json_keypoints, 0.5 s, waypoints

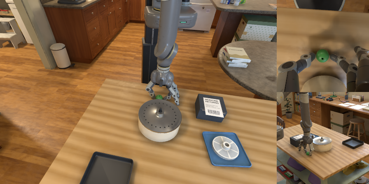R 438 -53 24, 0 0 -100, 26 97 0, 44, tips 0 -35 175, 30 99 174, 0 32 178, -30 99 174. Base. Camera 1043 -203 594, -75 4 -66, 5 100 0
{"arm": {"points": [438.5, -53.1, 143.7, 430.3, -83.8, 23.7, 446.6, -22.4, 23.7], "thumb": [0.0, -34.9, 175.4], "index": [30.3, 99.4, 174.2], "middle": [0.0, 32.0, 177.7], "ring": [-30.3, 99.5, 174.1]}, "base": [0.0, 0.0, 0.000]}

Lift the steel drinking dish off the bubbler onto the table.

{"arm": {"points": [467.8, -58.0, 214.0, 458.8, -92.2, 94.0, 477.4, -23.9, 94.0], "thumb": [0.0, -38.1, 175.4], "index": [30.3, 123.3, 158.4], "middle": [0.0, 36.6, 177.7], "ring": [-30.3, 123.4, 157.9]}, "base": [0.1, 0.0, 0.000]}
